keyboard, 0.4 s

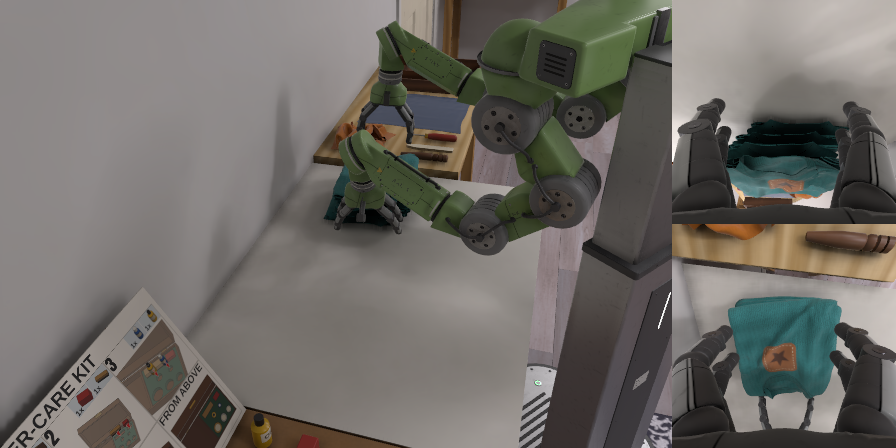R 93 752 1499, -8 100 1, 98 8 -19, 114, tips 18 -65 147, 18 65 147, -18 65 147, -18 -65 147. L 35 859 1241, 6 94 33, -98 0 19, 126, tips 18 74 147, 18 -74 147, -18 -74 147, -18 74 147. Base. Camera 916, -3 57 82, 100 5 0

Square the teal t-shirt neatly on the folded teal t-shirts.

R> d2 f2 w9 j1 x26 thumb 0 14 0 index 0 -14 0 middle 0 -14 0 ring 0 13 -1 L> d1 f1 i1 x18 thumb 0 -13 0 index 0 13 0 middle 0 13 0 ring 0 -13 0
